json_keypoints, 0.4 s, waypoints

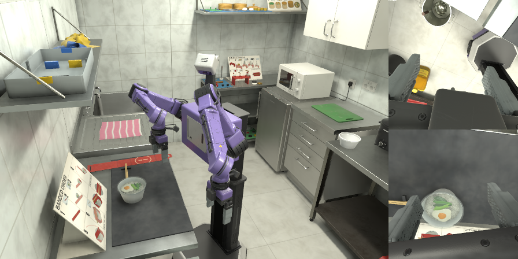R 358 26 256, 0 0 -100, 0 100 0, 94. L 337 481 242, 0 0 -100, 0 -100 0, 94. Base. Camera 846 1117 986, -48 -76 -44, -85 53 1
{"right": {"points": [358.6, 25.5, 375.6, 358.2, -31.3, 255.5, 358.2, 82.7, 255.7]}, "left": {"points": [337.1, 481.2, 362.1, 336.7, 424.3, 242.0, 336.8, 538.3, 242.1]}, "base": [0.0, 0.0, 0.000]}

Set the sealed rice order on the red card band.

{"right": {"points": [357.6, 27.2, 376.4, 357.4, -29.6, 256.3, 357.4, 84.4, 256.4]}, "left": {"points": [334.1, 482.5, 362.2, 334.0, 425.5, 242.2, 334.2, 539.5, 242.2]}, "base": [23.5, -0.7, -0.060]}
